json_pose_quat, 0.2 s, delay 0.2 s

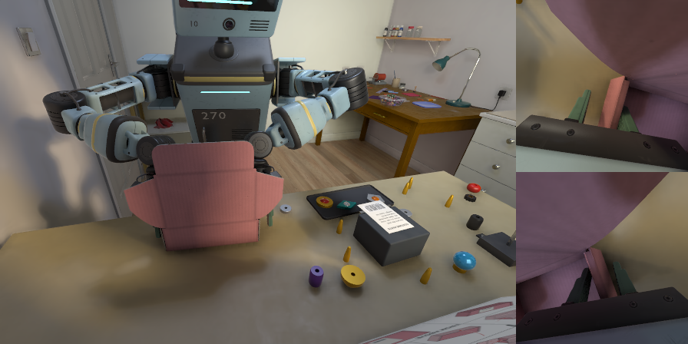R 591 -150 31, 35 6 -93, -8 -99 -9, 40. L 575 86 31, 36 2 -93, 12 -99 3, 40. Base. Camera 1083 19 476, -86 10 -49, 10 99 2
{"right": {"position": [0.591, -0.150, 0.031], "rotation": [0.038, -0.982, 0.048, -0.178], "gripper": 0.040}, "left": {"position": [0.575, 0.086, 0.031], "rotation": [0.002, 0.981, 0.063, 0.186], "gripper": 0.040}, "base": [0.000, 0.000, 0.000]}

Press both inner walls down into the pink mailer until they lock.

{"right": {"position": [0.593, -0.144, 0.033], "rotation": [0.016, -0.961, -0.025, -0.276]}, "left": {"position": [0.579, 0.075, 0.031], "rotation": [-0.004, 0.960, 0.043, 0.276]}}
